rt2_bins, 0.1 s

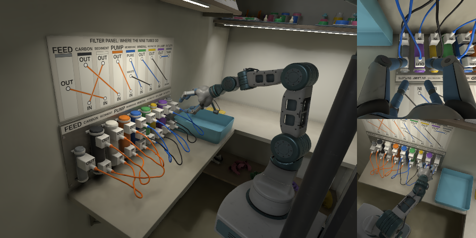R 609 -113 1106, 78 23 -58, 20 79 58, 66, tips 0 -43 157, 42 0 157, 0 42 157, -42 0 157. Base. Camera -102 664 1472, 64 -65 -40, -68 -72 8

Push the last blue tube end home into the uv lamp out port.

0 119 119 130 125 139 128 148 128 128 128 128 128 128 128 128 128 128 128 128 128 128 128
